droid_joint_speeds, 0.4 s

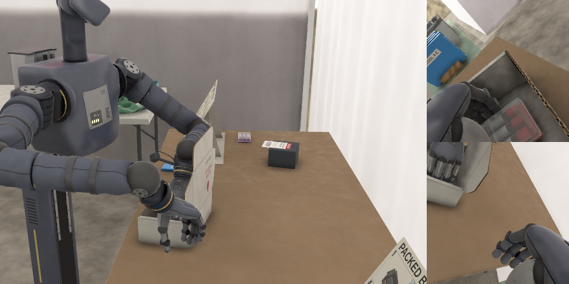R joints 79 66 -83 87 116 -64 -57, 539 -322 933, 0 1 -100, 34 94 0, 42, tips 15 18 124, 21 76 125, 4 75 125, -12 76 122, -28 78 109. L joints 47 27 -72 111 58 -60 -9, 390 -49 814, 1 -3 -100, -13 99 -3, 53, tips 15 -11 125, 20 -79 125, 4 -79 126, -13 -78 121, -28 -75 109. Torso joints 675. Base. Camera 976 -1200 1516, -35 88 -33, 93 37 1

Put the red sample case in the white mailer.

[0.00, 0.00, 0.00, 0.00, 0.00, 0.00, 0.00, 0.56, 0.000, 0.000, 0.000, 0.000, 0.000, 0.000, 0.000, 0.000, 0.000, 0.000, 0.000, 0.000, 0.000, 0.000, 0.000, -0.02, 0.00, -0.01, -0.03, -0.01, 0.03, -0.03, 0.60, 0.001, 0.001, -0.002, 0.000, 0.000, 0.000, 0.000, 0.000, 0.000, 0.000, 0.000, 0.000, 0.000, 0.000, 0.000, 0.000, 0.000, 0.000, 0.000]
